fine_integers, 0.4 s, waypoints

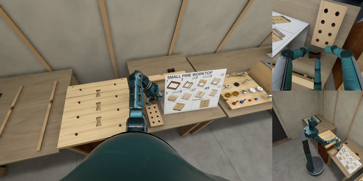R 506 -140 106, -6 -18 -98, 11 98 -19, 49, tips 0 -33 153, 29 17 153, -29 16 153. Base. Camera 102 -4 798, 58 -3 -82, -6 -100 0
50550,-13968,10591,-1830,-30730,2920,4922,0,-3271,15252,2861,1652,15266,-2857,1649,15254,0,0,0

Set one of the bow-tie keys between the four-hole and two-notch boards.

55132,-14422,7591,-2789,-30699,2361,4914,0,-3207,15250,2785,1625,15261,-2785,1625,15249,8,0,-6
